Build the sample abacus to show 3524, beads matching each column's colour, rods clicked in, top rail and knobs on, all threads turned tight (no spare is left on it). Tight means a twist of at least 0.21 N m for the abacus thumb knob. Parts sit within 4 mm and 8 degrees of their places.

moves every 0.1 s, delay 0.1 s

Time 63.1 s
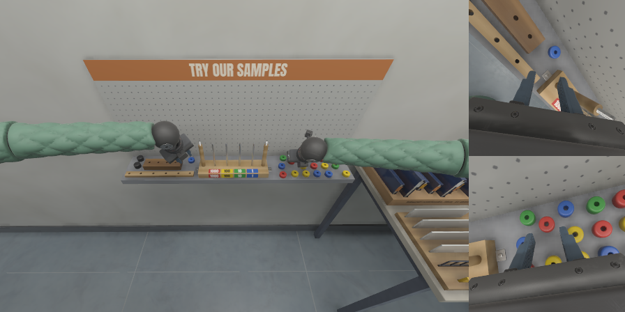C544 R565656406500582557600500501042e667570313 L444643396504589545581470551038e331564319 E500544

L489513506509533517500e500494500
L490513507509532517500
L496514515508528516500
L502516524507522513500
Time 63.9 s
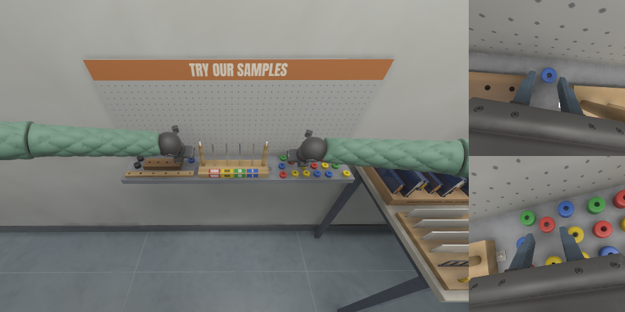C544 R565656406500582557600500501042e667570313 L444655413507582557599500487038e336562324 E500544

L503500507
hold
hold
hold
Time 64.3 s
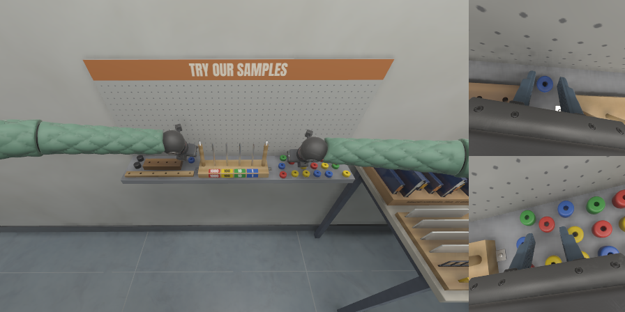C544 R565656406500582557600500501042e667570313 L445656416507582557599500487038e338563327 E500544

L500499500500500499504
L501500501
L501508500
L500515499e509507508
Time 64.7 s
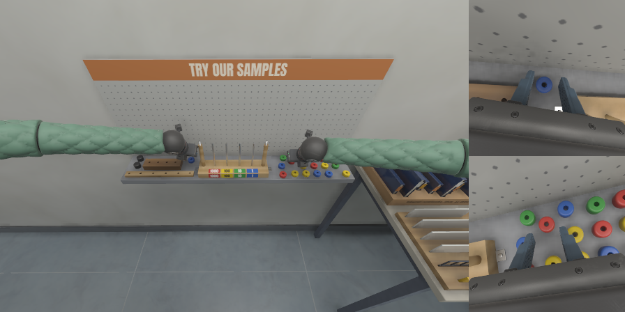C544 R565656406500582557600500501042e667570313 L445657416508582557599499487042e338563327 E500544

L499518499
L500515499
L500510498
hold
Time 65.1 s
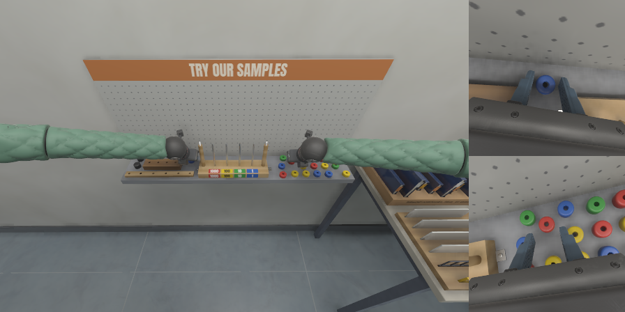C544 R565656406500582557600500501042e667570313 L445664416508582557599499487042e340566328 E500544

hold
L499498499500500500484
hold
hold
hold
